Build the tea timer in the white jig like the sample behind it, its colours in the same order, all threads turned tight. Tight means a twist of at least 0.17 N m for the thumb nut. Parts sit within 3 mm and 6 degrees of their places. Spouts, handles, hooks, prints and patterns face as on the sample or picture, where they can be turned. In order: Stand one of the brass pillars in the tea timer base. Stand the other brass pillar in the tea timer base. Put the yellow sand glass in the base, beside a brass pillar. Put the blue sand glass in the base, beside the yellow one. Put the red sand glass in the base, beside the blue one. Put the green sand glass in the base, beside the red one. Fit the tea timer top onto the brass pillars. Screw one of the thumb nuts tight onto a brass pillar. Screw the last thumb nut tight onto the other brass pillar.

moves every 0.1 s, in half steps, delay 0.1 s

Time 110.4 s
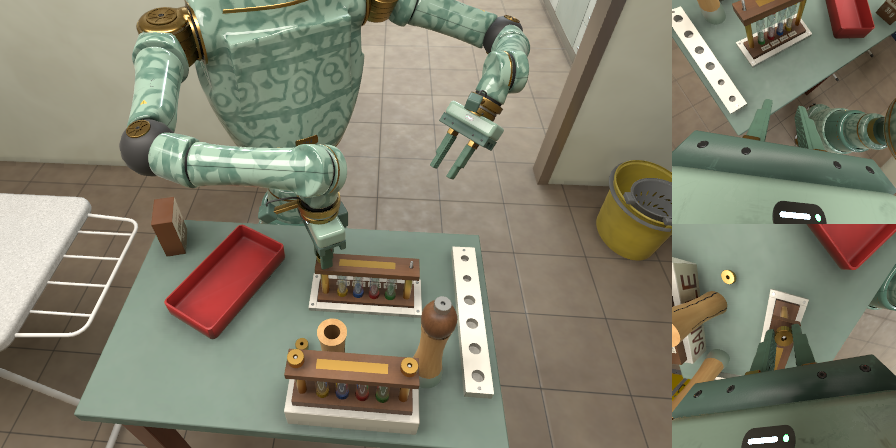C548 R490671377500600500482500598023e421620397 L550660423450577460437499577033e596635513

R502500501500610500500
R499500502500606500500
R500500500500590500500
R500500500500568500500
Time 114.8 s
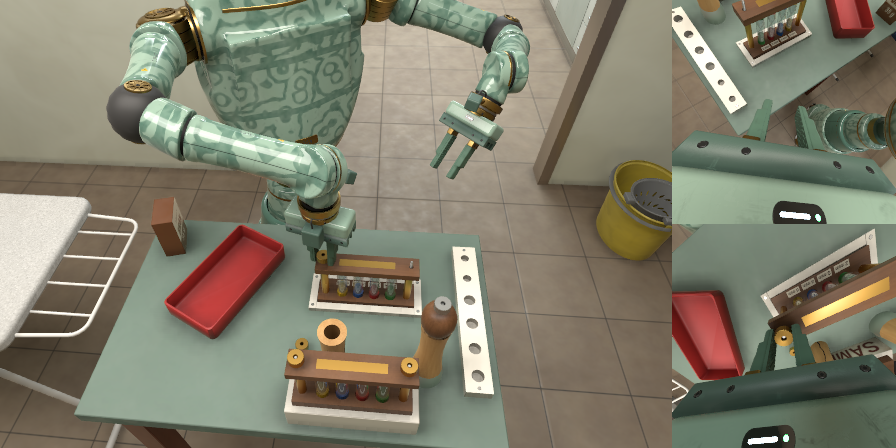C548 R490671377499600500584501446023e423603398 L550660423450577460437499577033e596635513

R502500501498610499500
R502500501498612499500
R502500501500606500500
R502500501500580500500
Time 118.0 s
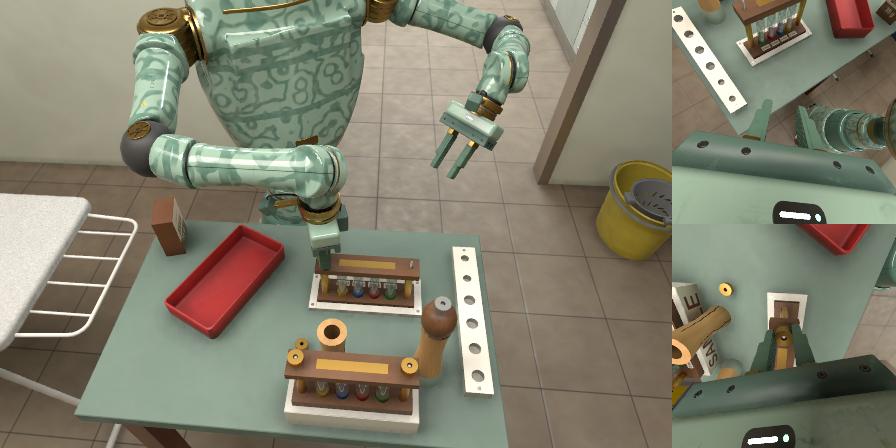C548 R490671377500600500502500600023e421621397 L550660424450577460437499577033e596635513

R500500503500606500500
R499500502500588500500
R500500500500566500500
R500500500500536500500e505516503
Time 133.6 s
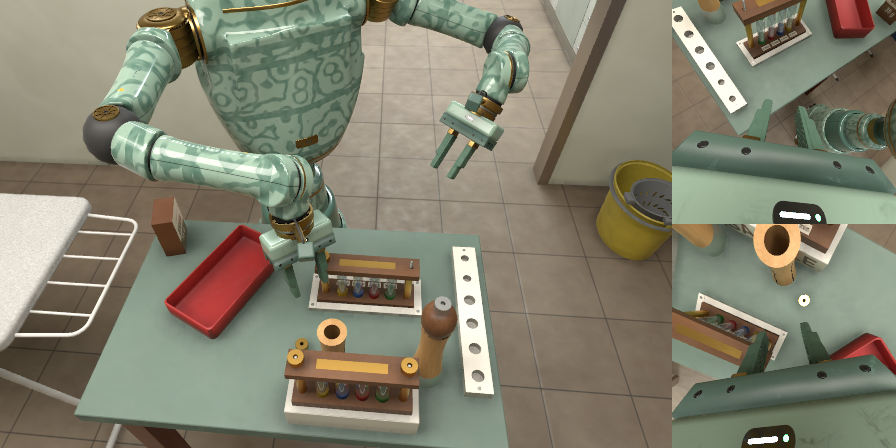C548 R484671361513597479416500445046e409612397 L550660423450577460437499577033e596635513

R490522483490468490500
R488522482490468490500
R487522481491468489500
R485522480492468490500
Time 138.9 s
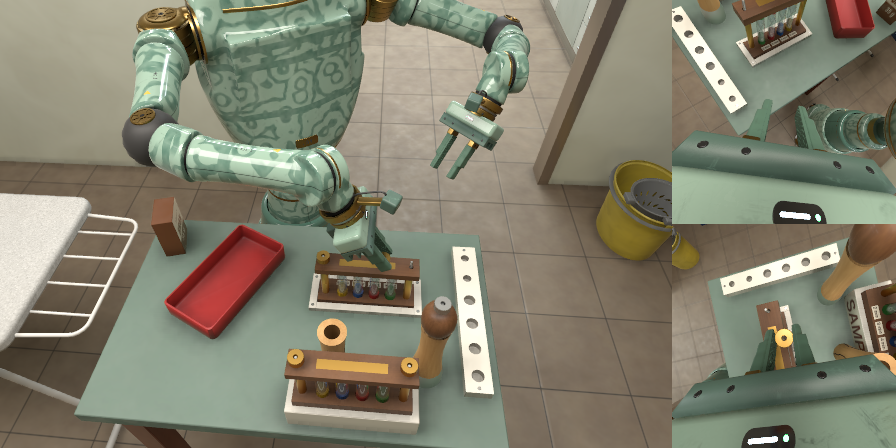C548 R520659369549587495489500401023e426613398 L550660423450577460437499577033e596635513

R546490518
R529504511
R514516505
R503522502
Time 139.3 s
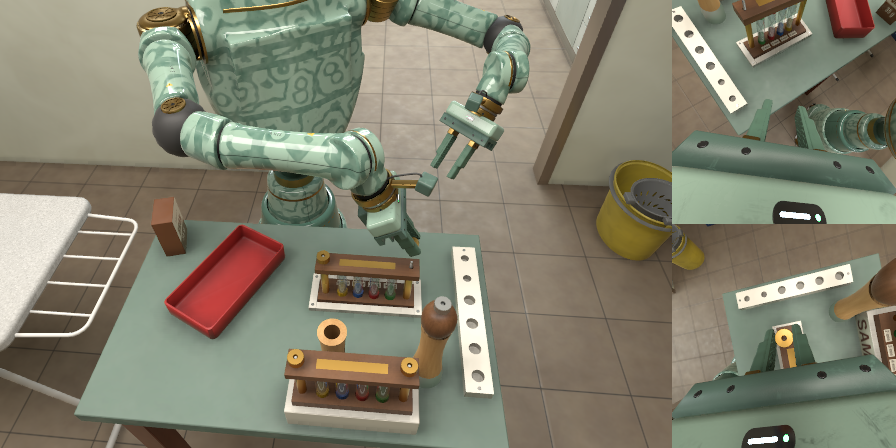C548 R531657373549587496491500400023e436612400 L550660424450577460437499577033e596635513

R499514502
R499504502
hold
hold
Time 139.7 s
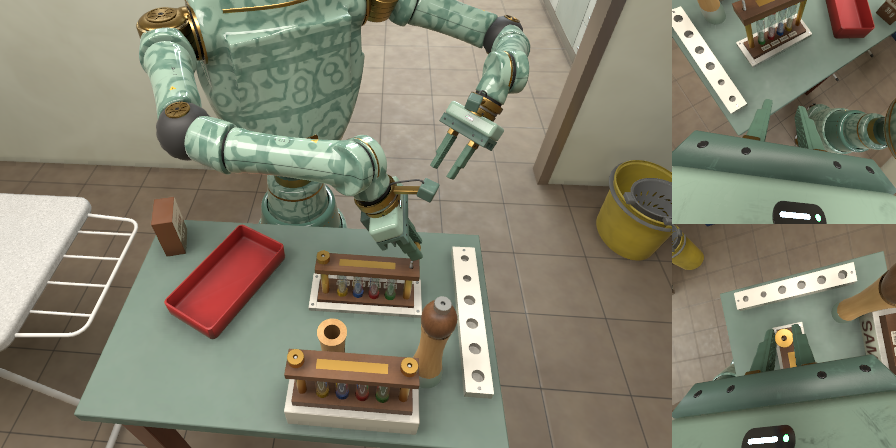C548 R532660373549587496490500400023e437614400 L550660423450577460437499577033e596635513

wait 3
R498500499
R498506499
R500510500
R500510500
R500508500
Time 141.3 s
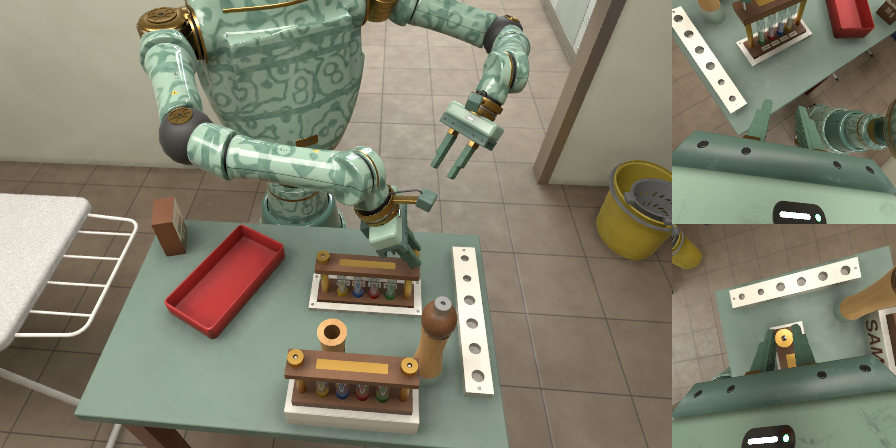C548 R532665373549587496490500400023e437616401 L550660424450577460437499577033e596635513

R500506500
R499506502
R499506502
R500506500
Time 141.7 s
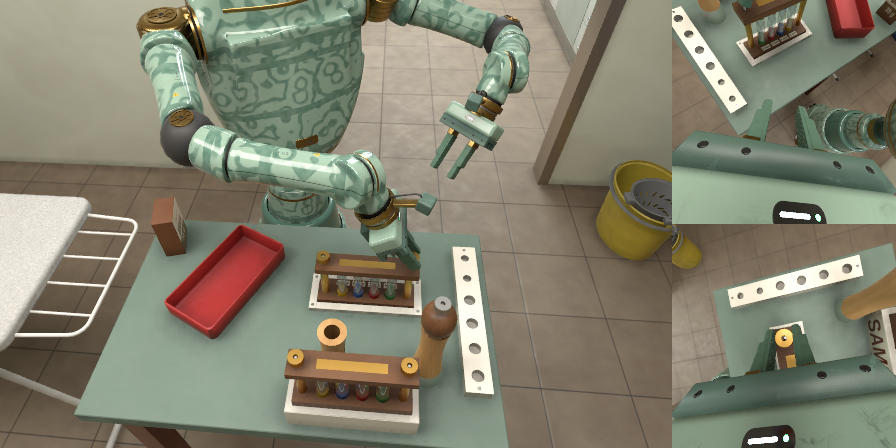C548 R532667373549587496491500400023e437618401 L550660423450577460437499577033e596635513

R500508500
R499508502
hold
hold
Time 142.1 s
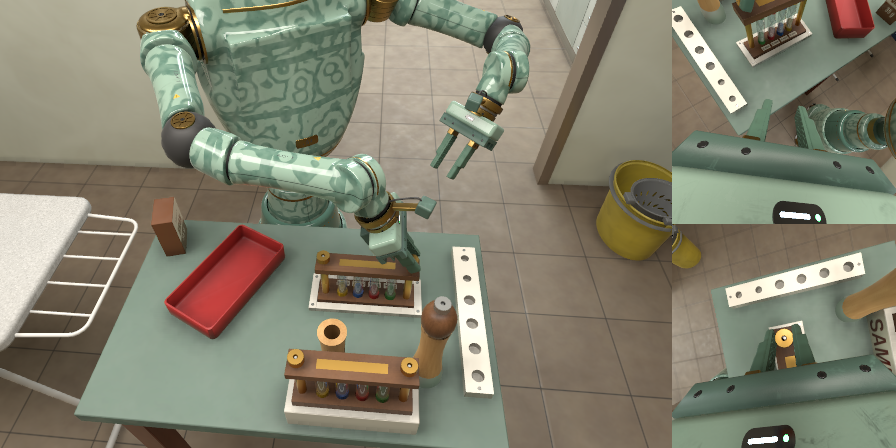C548 R532669373549587496490500400023e437618401 L550660423450577460437499577033e596635513

R499500502500500500510
hold
hold
hold
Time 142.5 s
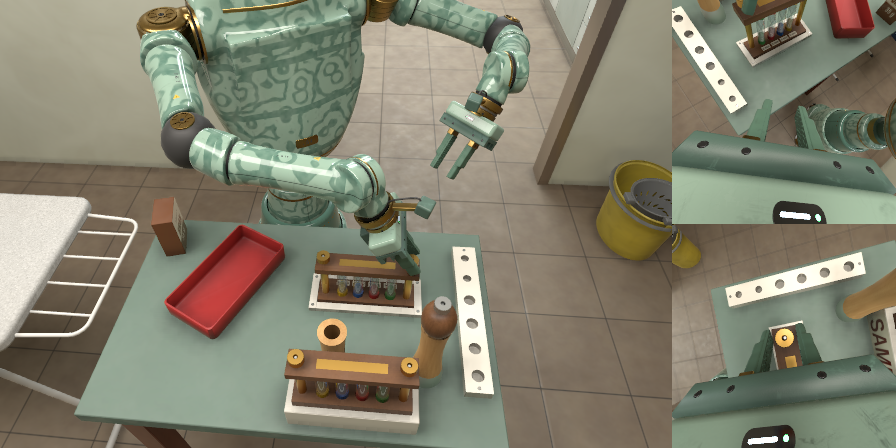C548 R532669373549587495491500400033e437619401 L550660424450577460437499577033e596635513

R500500500499500502500
R500498500500500510500
R499498502502500518500
R499500502503500524500
R497502500504500529500
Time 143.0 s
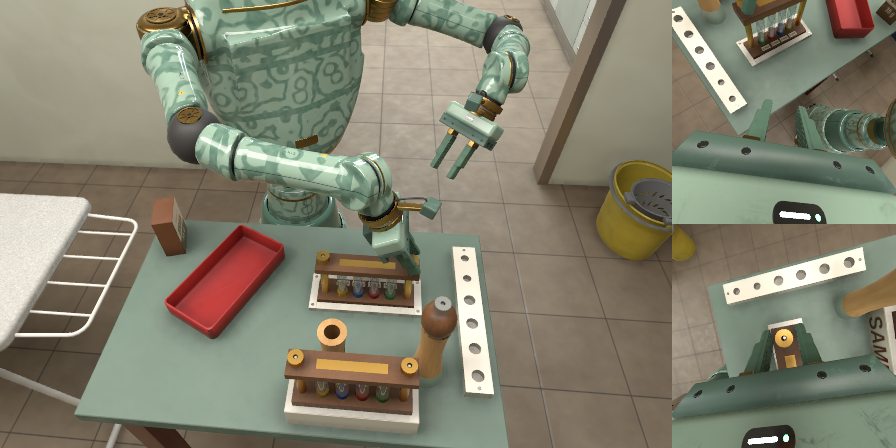C548 R532669373541591496491500400033e444615403 L550660423450577460437499577033e596635513

R496500499501500533500
R497502500501500533500
R496502502503500531500
R497498505501500520500e596510582
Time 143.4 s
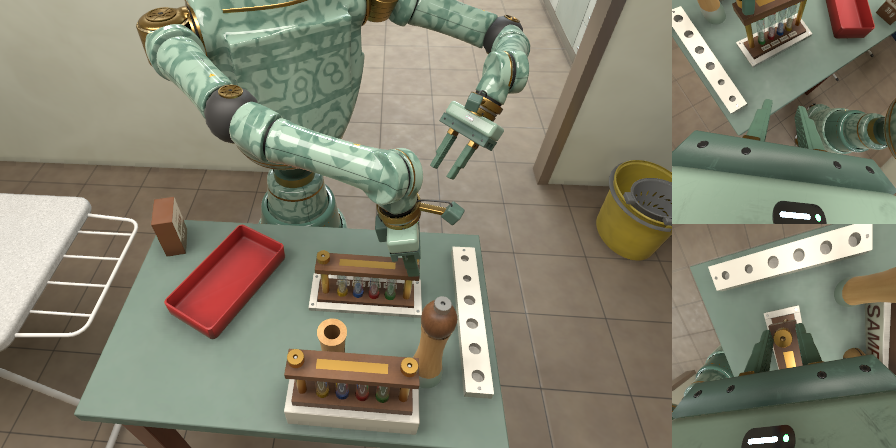C548 R531670372518598499491500400033e465612417 L550660423450577460437499577033e596635513

R497496508499500509500e550508550
R492500504499500504500e518504520
hold
hold
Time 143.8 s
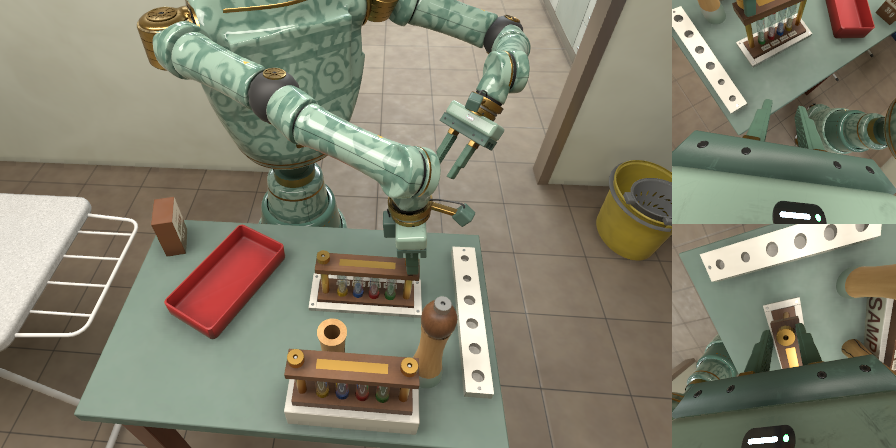C548 R530669373511599499491500400033e471613423 L550660424450577460437499577033e596634513

hold
hold
R499500502500500500513
hold
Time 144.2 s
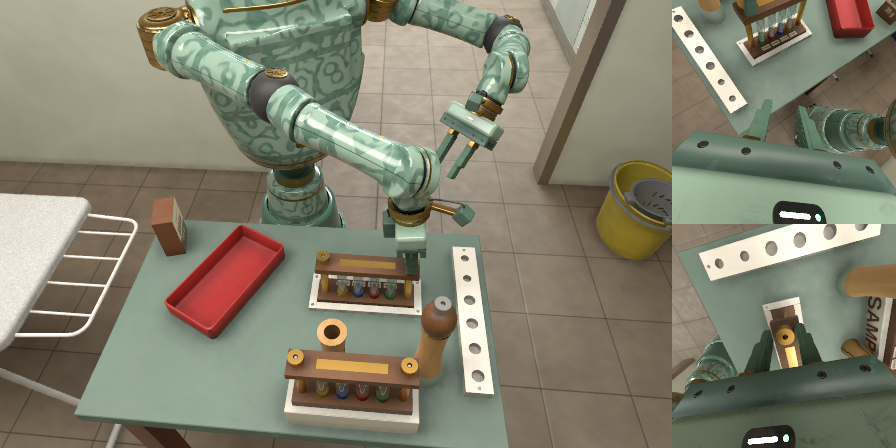C548 R531669373511599499491500400034e471613423 L550660424450577460437499577033e596635513

hold
hold
hold
R497498500e512504514
Re517506521 B501501500
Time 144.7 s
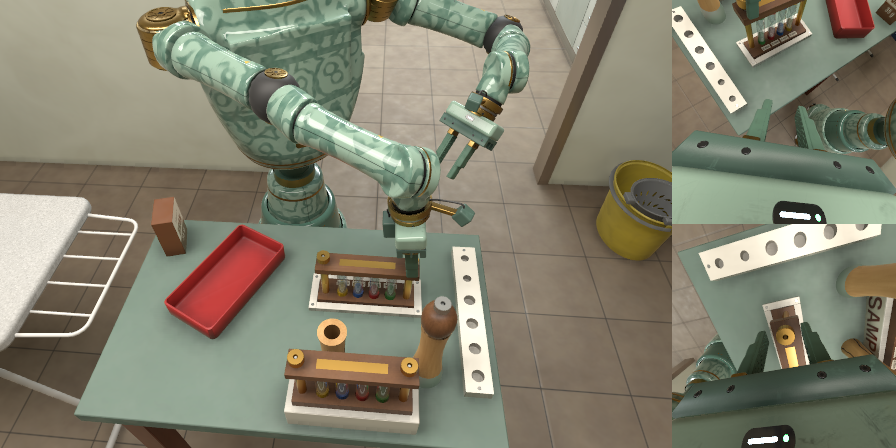C548 R531669373511599499491500400046e471613423 L550660424450577460437499577033e596635513

R499500502
hold
hold
hold
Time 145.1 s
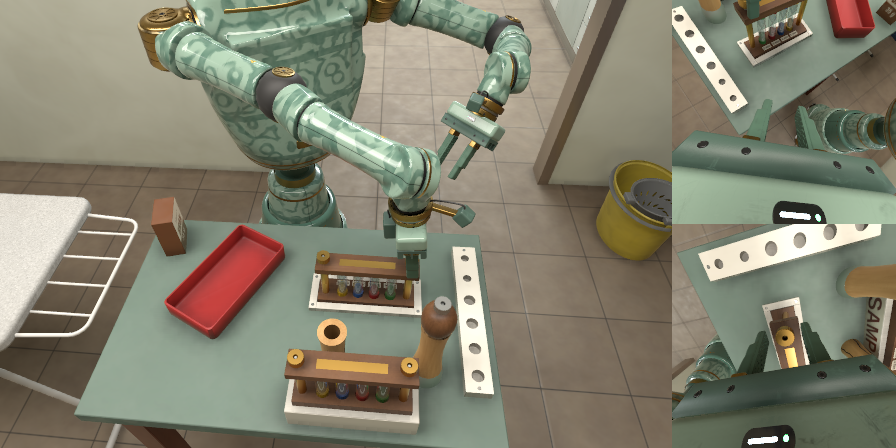C548 R531669373511599499491500400046e474614426 L550660423450577460437499577033e597635513

hold
hold
B501501500
B504508500
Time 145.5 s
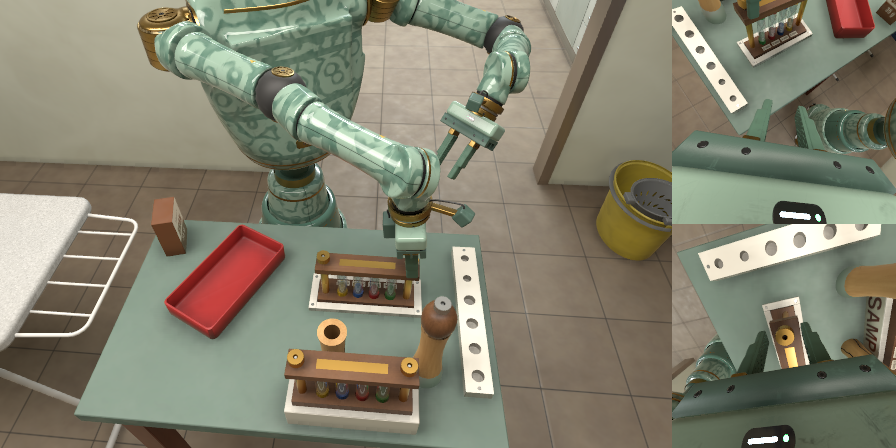C548 R531669373511599499491500400046e474614426 L550660423450577460437499577033e597635513

B510518500
B515527500
B518531500
B517530500
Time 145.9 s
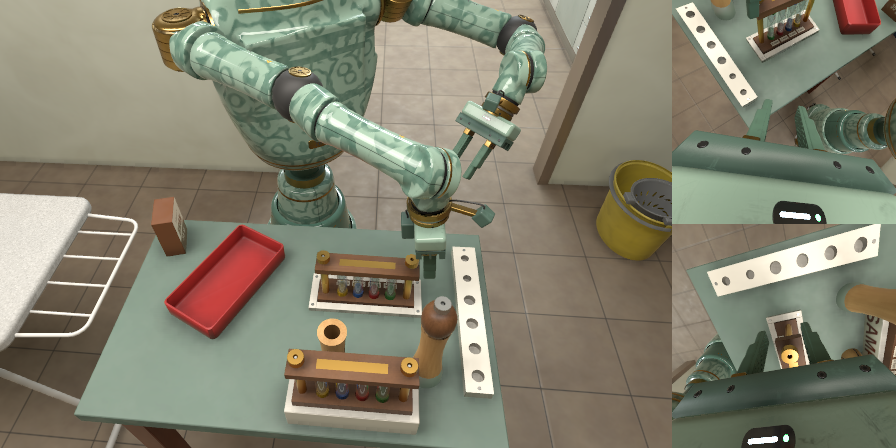C548 R543670372511599499491500400046e486614425 L563660422450577460437499577033e609635512

B513524500
B508514500
hold
hold
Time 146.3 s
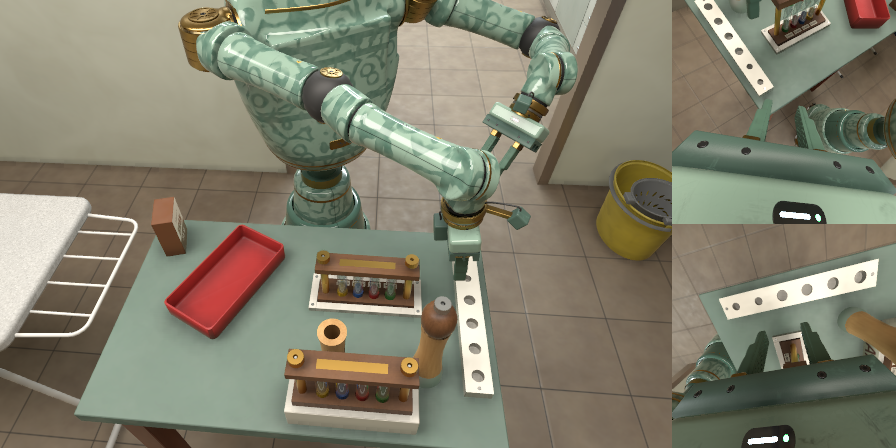C548 R551669371511599499491500400046e494614424 L571660422450577460437499577033e617635512

hold
hold
hold
hold
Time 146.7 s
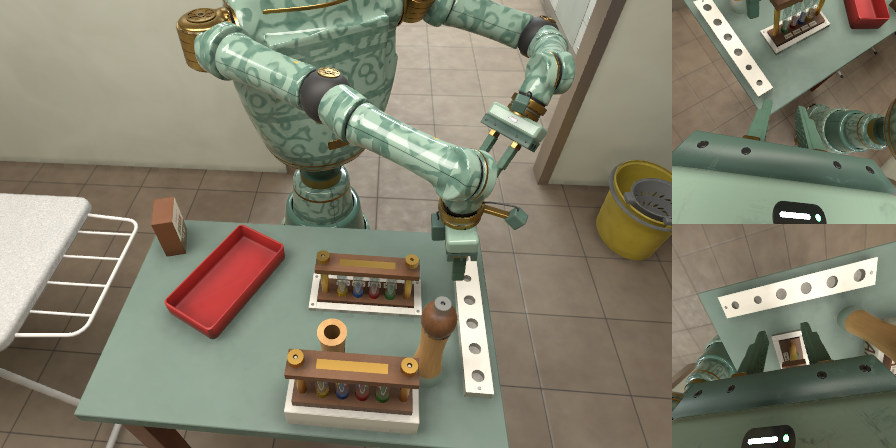C548 R551669371511599499491500400046e494614424 L570660422450577460437499577033e617635512

hold
hold
hold
R496498499502500501500
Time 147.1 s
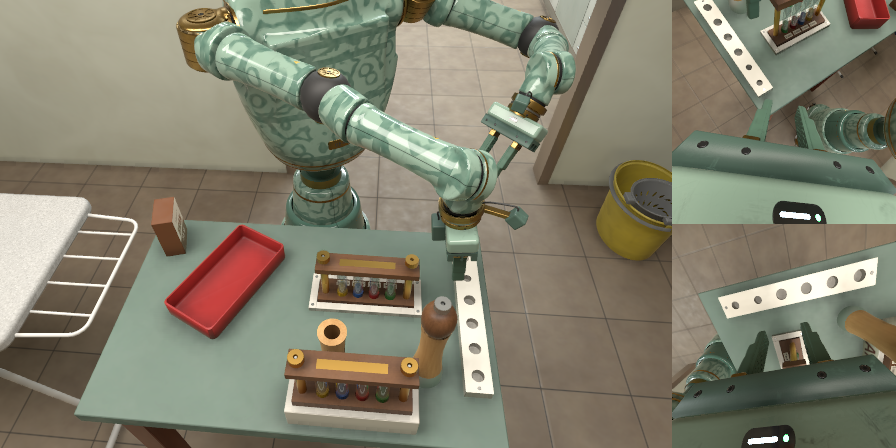C548 R551669371511599499491500400046e494614424 L570660422450577460437499577033e617635512

R488498496502500504500e478492475
R479498495503500507500e468488465
R473494496503500507500e461488458
R467492499503500507500
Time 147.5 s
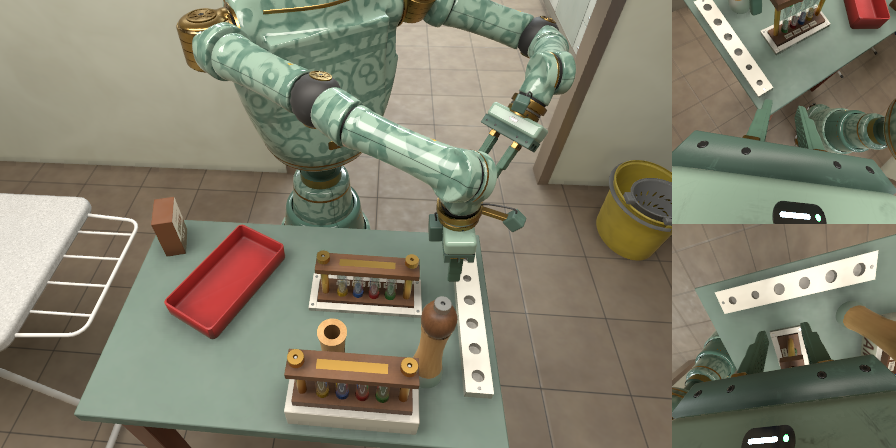C548 R547669371507600500491501400046e487612417 L570660422450577460437499577033e617635511

R463488501503500507500
R457486502503500507500
R457482506501500506500e441486459
R457482509499500504500e439488462
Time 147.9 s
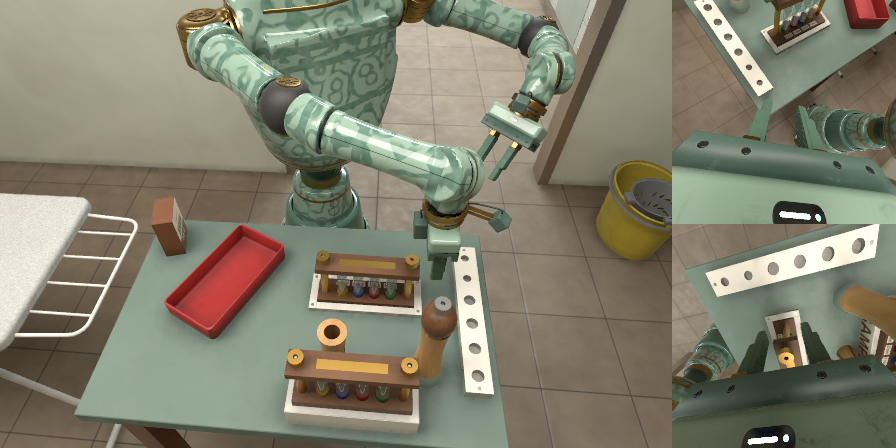C548 R538666371502600501491502400046e474608407 L570660422450577460437499577033e617635512

R463484511498500503500e452488471
R471488509e462490481
R480492508499500502500e475496487
R489496505
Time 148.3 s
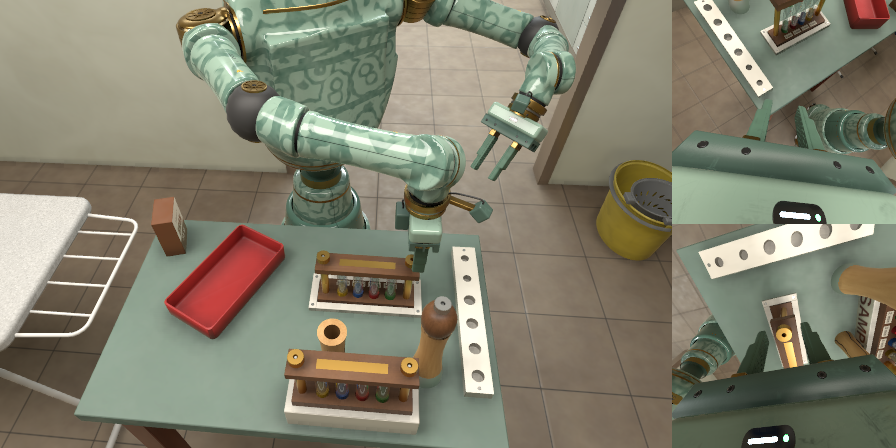C548 R531664373500600500491500400046e465606402 L570660422450577460437499577033e617635512

hold
hold
hold
hold
R497512500502500501487
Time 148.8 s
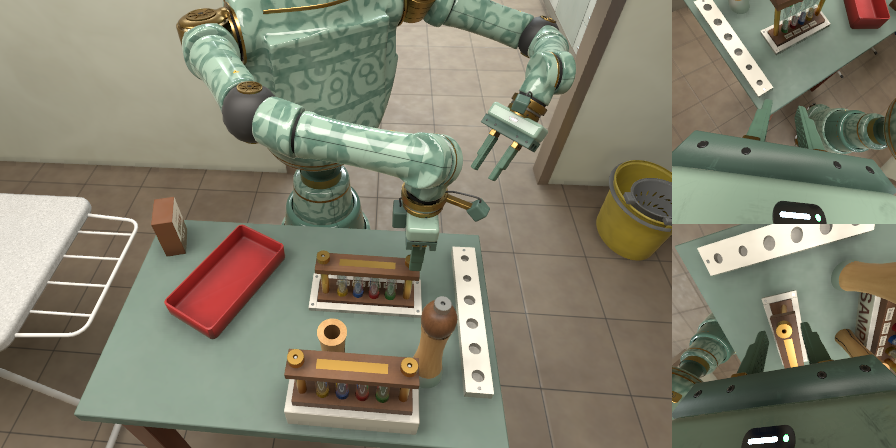C548 R531664373500600500491500400046e465606402 L570660422450577460437499577033e617635512

R496524502
R496526502
R497524500
R499514502
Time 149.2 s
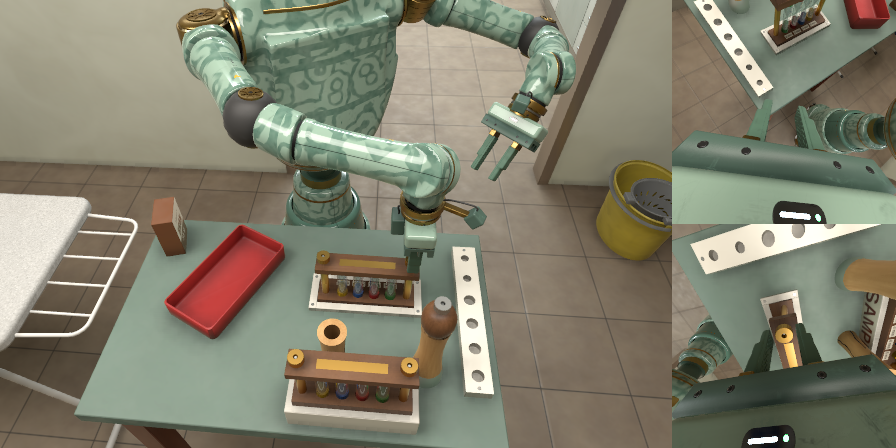C548 R530669373499600501491501400033e465609401 L570660422450577460437499577033e617635512

hold
hold
hold
R500500500500524500487
R500500500500552500500
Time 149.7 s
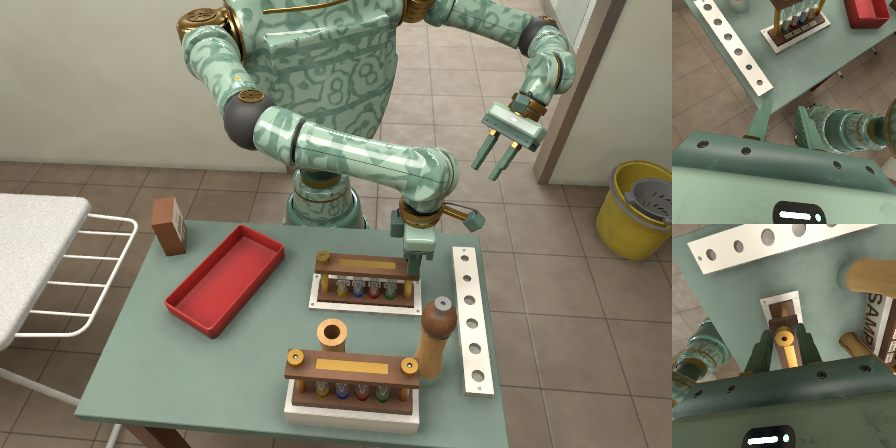C548 R530670373499600501491501400033e465610401 L570660422450577460437499577033e617635512

R499500502500578500500
R499500502500596500500
R499500502502604501500
R499500502502608501500
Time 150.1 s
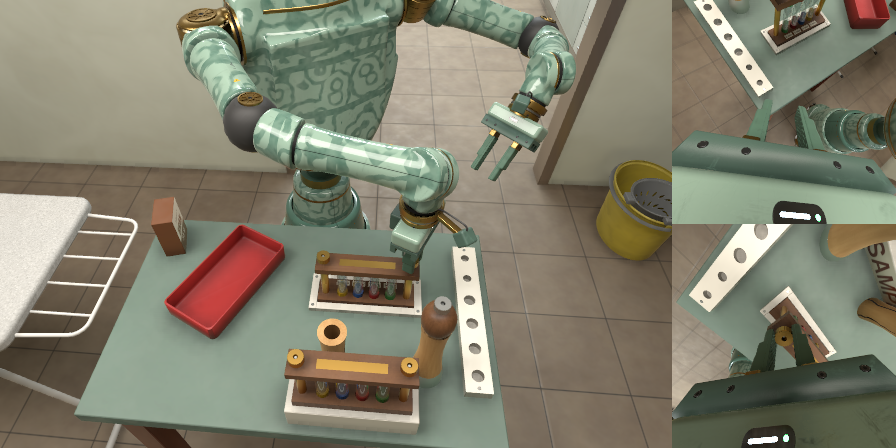C548 R530670373500600501440500420023e464611401 L570660422450577460437499577033e617635512

R499500502499608502500
R499500502499606502500
R499500502500606500500
R500500503502606501500e503520502
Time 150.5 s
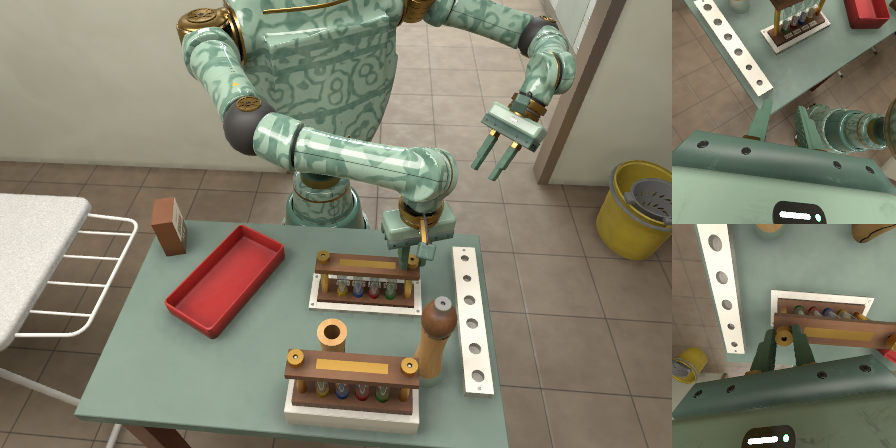C548 R530670373500600501400500500023e464613401 L570660422450577460437499577033e617635511

R502500501502608501500
R500500503500608500500
R500500503500606500500
R500500500500606500500
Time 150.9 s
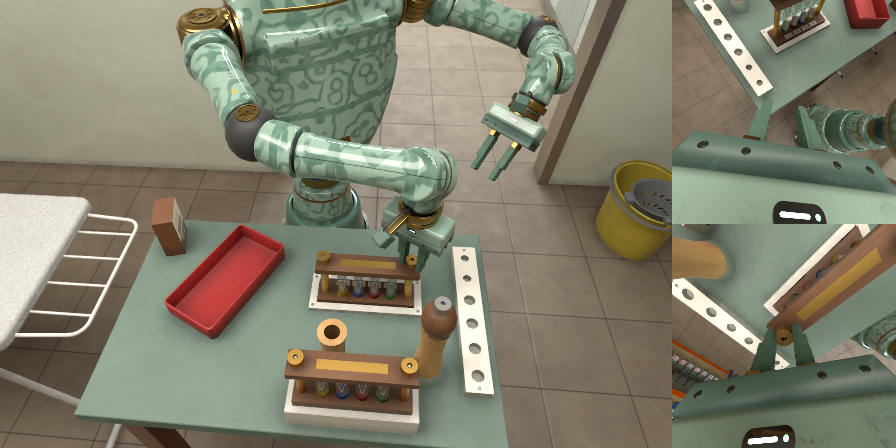C548 R530670373500600500424500566023e464616401 L570660422450577460437499577033e617635512

R502500501502606501500
R502500501500606500500
R500500500500606500500
R500500500500604500500
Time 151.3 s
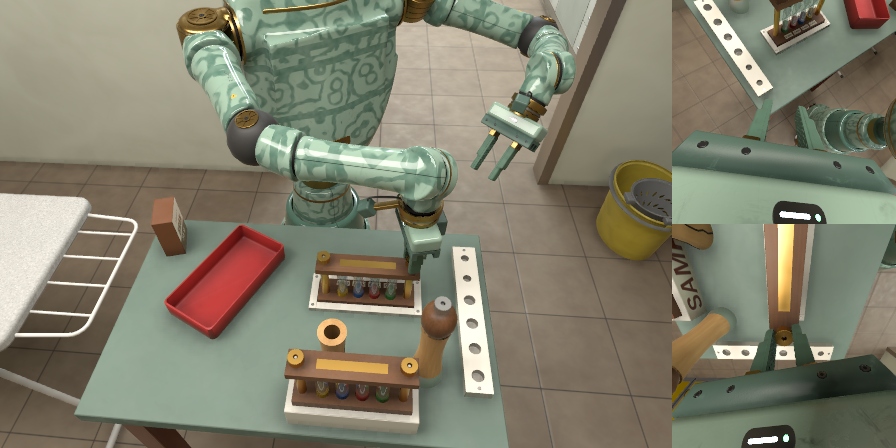C548 R530670373500600500495500600023e464619401 L570660422450577460437499577033e617635512

R500500500500586500500
R502500501500564500500
R502500501500536500500
hold
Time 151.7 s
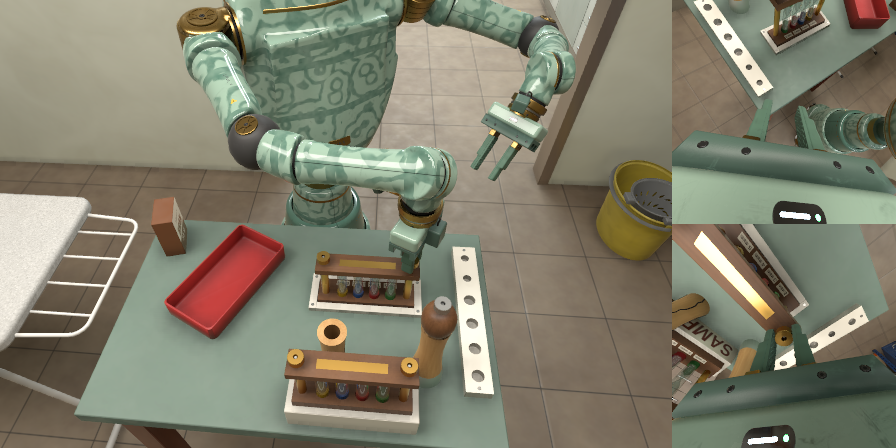C548 R530670373500600500560500580023e464621402 L570660422450577460437499577033e617635512

hold
R501500498500474500510
R501500498500446500500
R500500500500422500500
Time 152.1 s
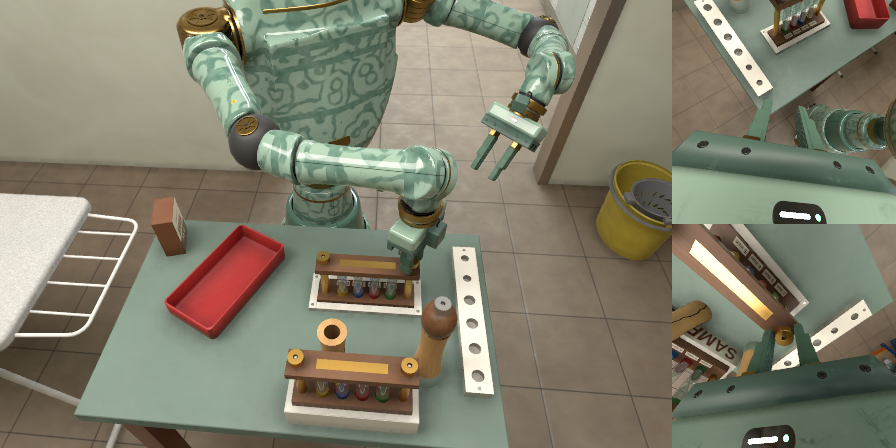C548 R530670373500600500550500587033e465620402 L570660422450577460437499577033e617635512

R499498502500404500500
R499498502500396500500
R500498500500394500500
R499500502500394500500e498496499
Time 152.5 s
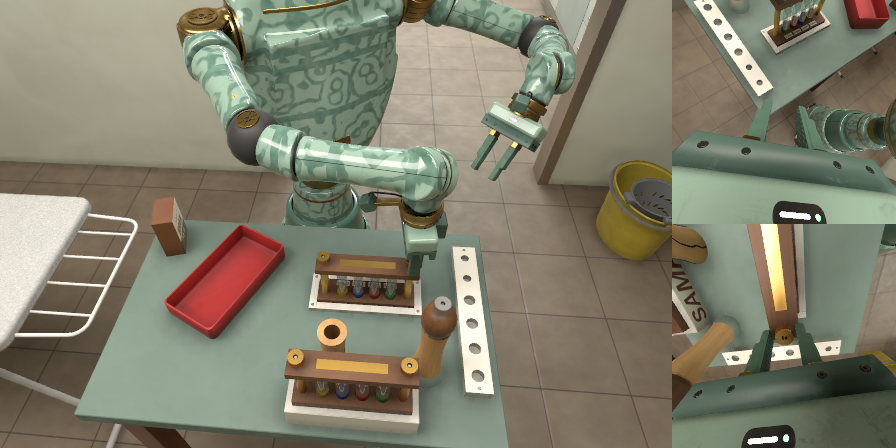C548 R531670373500600500480500598033e464617401 L570660422450577460437499577033e617635512

R499498502500394500500
R499498502500394500500
R500498500500394500500
R500500500500394500500
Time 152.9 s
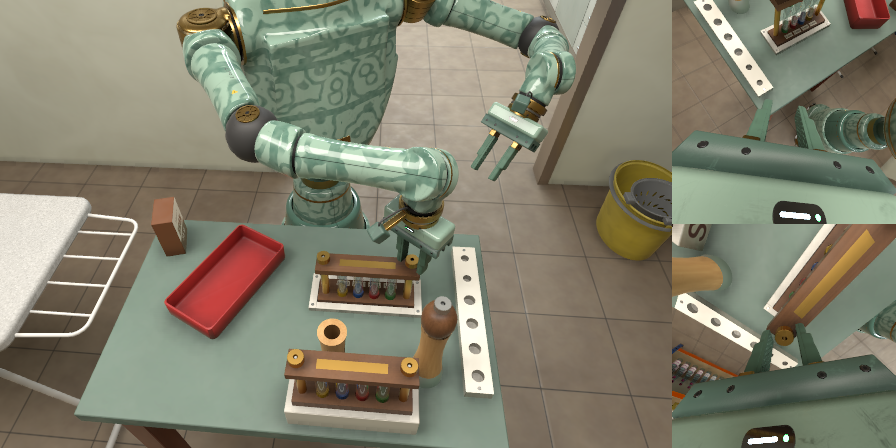C548 R530670373500600500415500553033e464615401 L570660422450577460437499577033e617635512

R500498500500394500500
R499498502500394500500
R499498502501394498500
R499498502501394498500
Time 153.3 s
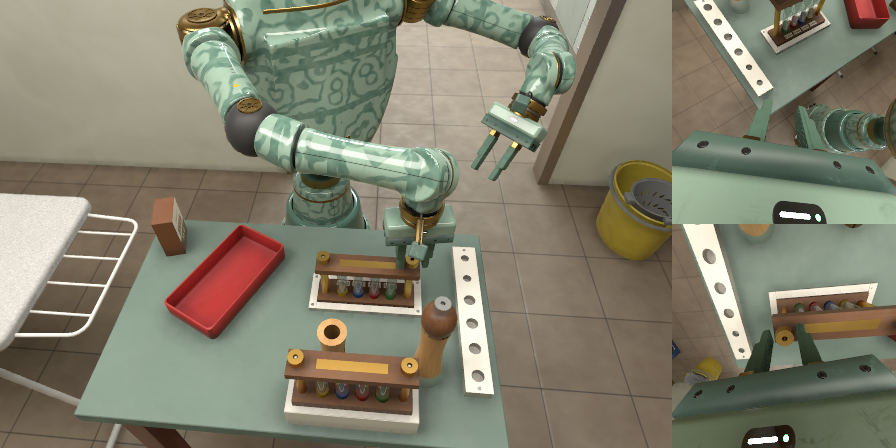C548 R531670373499600500401499484033e464613401 L570660422450577460437499577033e617635512

R500500500500394500500
R500498500500394500500
R500498500500394500500
R499500502500394500500
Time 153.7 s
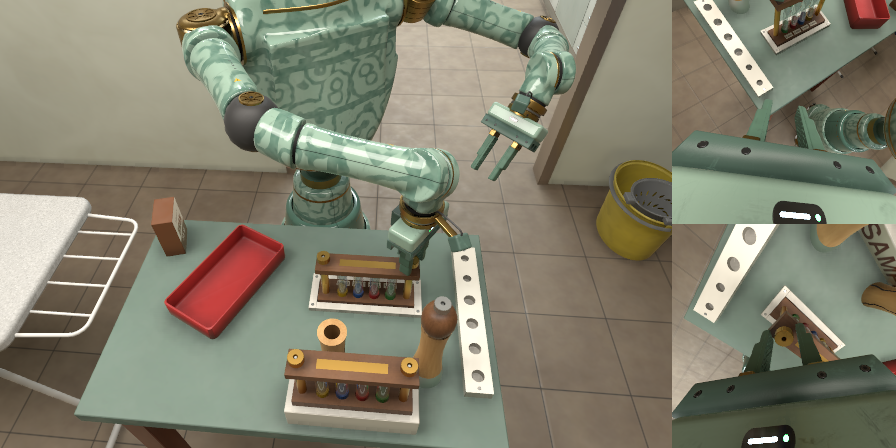C548 R531670373499600501452500412033e465610401 L570660422450577460437499577033e617635512

R499498502500394500500
R500498500501394498500
R499500502501394498500e501498498
R499500502500394500500
